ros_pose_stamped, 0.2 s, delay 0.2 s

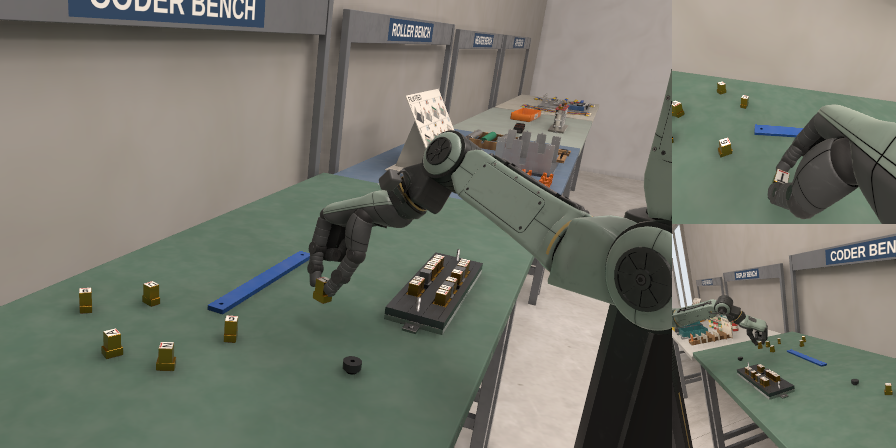R 145 -445 952, 36 0 -93, 9 -100 3, 4, tips 20 38 148, 21 71 150, 8 53 80, -13 51 71. Base. Camera 661 256 1323, -57 -76 -31, -81 57 9
pose: {position: {x: 0.1453, y: -0.4448, z: 0.9525}, orientation: {x: 0.982, y: 0.045, z: 0.185, w: 0.008}}
gripper: {position: 0.0044}
thumb: {thumb_x: 0.0197, thumb_y: 0.0385, thumb_z: 0.1485}
index: {index_x: 0.0213, index_y: 0.0707, index_z: 0.1502}
middle: {middle_x: 0.0085, middle_y: 0.0534, middle_z: 0.0798}
ring: {ring_x: -0.0133, ring_y: 0.0506, ring_z: 0.0707}
base: {forward: 0.0000, left: 0.0000, turn_left: 0.000}

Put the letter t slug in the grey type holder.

pose: {position: {x: 0.1106, y: -0.4839, z: 0.9512}, orientation: {x: 0.967, y: -0.178, z: 0.173, w: 0.052}}
gripper: {position: 0.0000}
thumb: {thumb_x: 0.0207, thumb_y: 0.0425, thumb_z: 0.1476}
index: {index_x: 0.0223, index_y: 0.0667, index_z: 0.1494}
middle: {middle_x: 0.0085, middle_y: 0.0534, middle_z: 0.0768}
ring: {ring_x: -0.0133, ring_y: 0.0516, ring_z: 0.0677}
base: {forward: -0.0001, left: 0.0000, turn_left: 0.000}
